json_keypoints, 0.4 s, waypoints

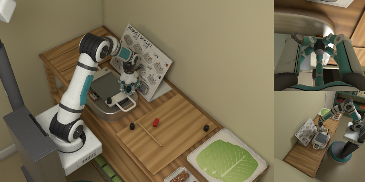R 552 181 119, 0 0 -100, -75 -66 0, 34, tips 0 -25 146, 24 -7 146, 14 20 146, -15 21 146, -25 -8 146. Base. Camera -269 -794 1556, 44 49 -75, 77 -64 4
{"arm": {"points": [552.0, 180.8, 238.5, 572.3, 199.1, 118.6, 531.8, 163.3, 118.5], "thumb": [0.0, -25.4, 146.1], "index": [24.1, -6.8, 146.3], "middle": [14.3, 19.7, 146.0], "ring": [-14.7, 20.5, 145.8], "little": [-24.7, -8.2, 146.1]}, "base": [0.0, 0.0, 0.000]}

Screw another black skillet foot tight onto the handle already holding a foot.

{"arm": {"points": [552.7, 180.8, 238.5, 552.4, 208.1, 118.5, 552.3, 153.1, 118.6], "thumb": [0.0, -25.3, 145.8], "index": [24.4, -7.2, 146.2], "middle": [14.8, 20.0, 146.8], "ring": [-15.1, 20.8, 146.6], "little": [-23.8, -8.1, 146.2]}, "base": [0.0, -0.1, 0.000]}
